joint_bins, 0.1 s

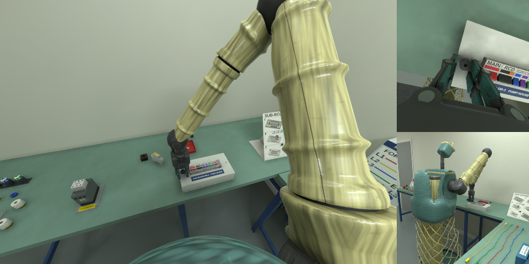R joints 137 12 29 128 -63 -32 76, 544 -68 85, 0 -1 -100, -3 -100 1, 28. Torso joints 674. Base. Camera 132 -26 675, 75 -23 -62, -30 -96 0

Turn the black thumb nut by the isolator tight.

129 129 127 129 127 128 127 64 128 128 128 128
